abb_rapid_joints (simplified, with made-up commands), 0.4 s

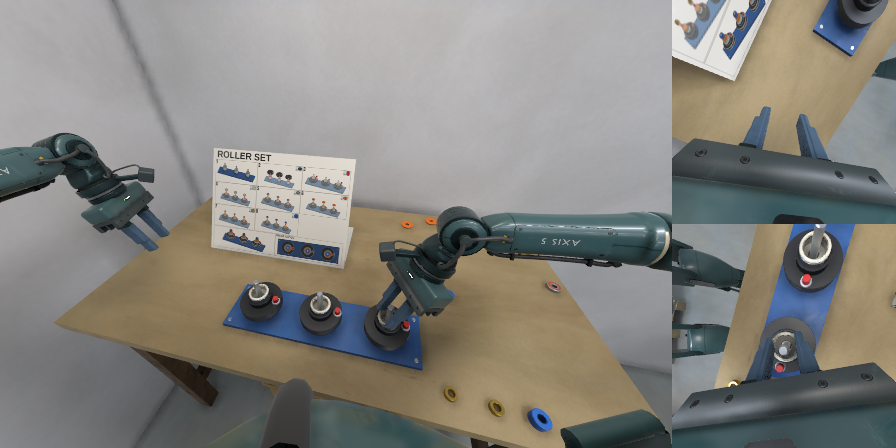R joints 91 65 -102 129 -81 60 -37, 331 -150 89, -5 43 -90, 99 12 0, 29. L joints 101 47 -107 62 -63 84 -83, 562 336 147, -2 -27 -96, -100 9 0, 38. Torso joints 330. Base. Camera 113 -14 491, 78 -12 -61, -16 -99 0
T_ROB_R: MoveAbsJ [90.7,64.5,-101.7,129.3,-81.5,59.9,-37.0], v10, fine, tool0;
T_ROB_R: g_MoveTo 28.8;
T_ROB_L: MoveAbsJ [100.9,46.9,-106.6,61.5,-63.4,84.0,-83.3], v10, fine, tool0;
T_ROB_L: g_MoveTo 37.6;
Set_torso [330.5];
Set_base [0.0,0.0,0.0];

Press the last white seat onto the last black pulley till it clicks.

T_ROB_R: MoveAbsJ [92.7,64.5,-99.8,130.2,-78.9,62.4,-35.7], v40, fine, tool0;
T_ROB_L: MoveAbsJ [101.1,47.0,-106.6,61.7,-63.4,84.2,-83.2], v10, fine, tool0;
Set_torso [329.5];
